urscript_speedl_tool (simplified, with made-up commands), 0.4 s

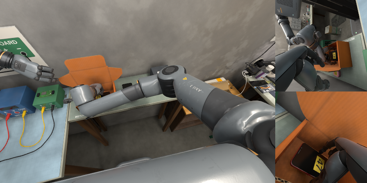R -228 584 364, 9 100 2, -8 -2 100, 50, tips 17 1 124, 28 91 125, 6 44 75, -13 40 66. L -407 419 384, 33 78 53, -84 0 54, 21, tips 17 -20 123, 26 -72 125, 6 -44 75, -13 -40 67. Base. Head -12 55. Camera 620, 0 82 57, 100 0 0

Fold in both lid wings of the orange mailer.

right: speedl(in_tool([-0.015, 0.003, -0.140, -0.02, 0.00, -0.10]), a=5)
right: rq_move(158)
right: set_thumb([0.000, 0.026, 0.000])
right: set_index([-0.001, -0.026, 0.000])
right: set_middle([0.000, 0.000, 0.000])
right: set_ring([0.000, 0.000, 0.000])
left: speedl(in_tool([0.000, 0.000, 0.000, 0.00, 0.00, 0.00]), a=5)
left: rq_move(200)
left: set_thumb([0.000, 0.000, 0.000])
left: set_index([0.000, 0.000, 0.000])
left: set_middle([0.000, 0.000, 0.000])
left: set_ring([0.000, 0.000, 0.000])
set_base([0.000, 0.000, 0.000])
set_head([0.00, 0.00])
